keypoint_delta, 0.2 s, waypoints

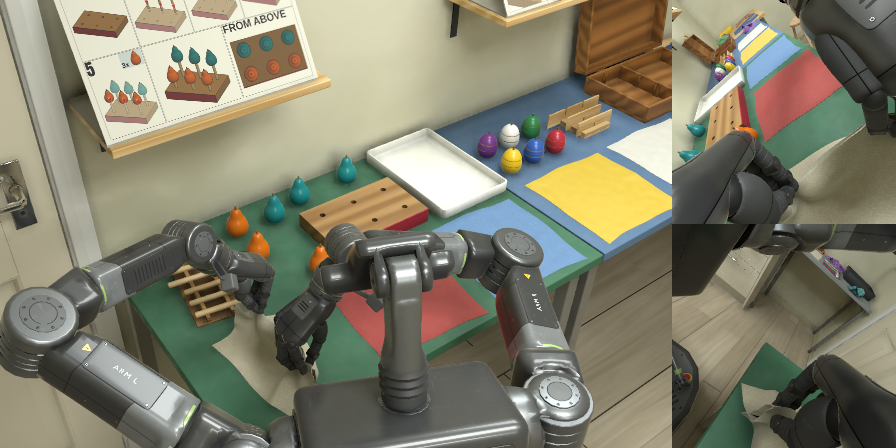R -54 1005 877, 0 100 0, -82 0 -57, 0, tips 16 39 123, 21 54 127, 5 55 125, -13 48 122, -28 49 109. L -148 1000 1011, 0 100 0, -82 0 -57, 0, tips 16 -46 121, 22 -51 126, 5 -40 121, -12 -47 122, -28 -87 110. Base. Camera 1083, 0 62 78, 100 0 0

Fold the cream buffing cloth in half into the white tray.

R500497499497500497504500503t505535481i497474488m500489495r500499500l500500500 L500496499t504474484i496524488m501504498r500500500l500499500 B500500500
